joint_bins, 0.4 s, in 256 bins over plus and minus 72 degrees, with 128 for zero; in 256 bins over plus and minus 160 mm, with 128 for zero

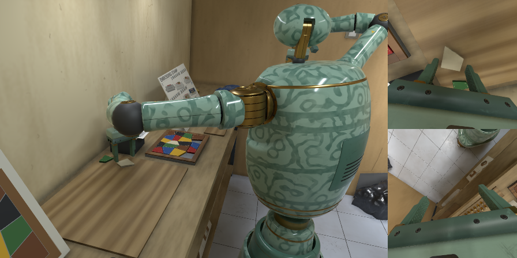R joints 29 134 -3 129 164 -96 55, 307 -362 311, 0 0 -100, 0 100 0, 110. L joints 91 65 -93 92 114 -95 59, 501 412 46, 0 0 -100, -6 100 0, 59. Torso joints 278. Base. Camera -384 827 585, 69 -60 -40, -64 -77 4

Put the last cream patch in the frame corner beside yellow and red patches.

128 128 128 128 128 128 128 255 124 127 128 127 124 133 126 138 128 128 128 128
